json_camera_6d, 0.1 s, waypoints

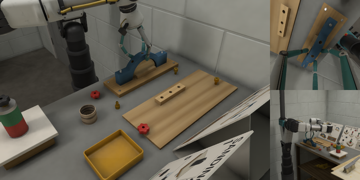R 25 -141 863, 23 65 73, -63 -47 62, 49, tips 0 -34 199, 25 15 199, -25 16 199. Camera 517, -4 -79 -62
{"arm": {"position": [0.025, -0.141, 0.863], "rotation": [-0.742, 0.599, -0.300, -0.630, -0.472, 0.616], "gripper": 0.049, "thumb": [0.000, -0.034, 0.199], "index": [0.025, 0.015, 0.199], "middle": [-0.025, 0.016, 0.199]}}

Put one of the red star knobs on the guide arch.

{"arm": {"position": [0.024, -0.142, 0.863], "rotation": [-0.742, 0.596, -0.307, -0.630, -0.466, 0.621], "gripper": 0.052, "thumb": [0.000, -0.034, 0.199], "index": [0.027, 0.016, 0.199], "middle": [-0.027, 0.016, 0.199]}}
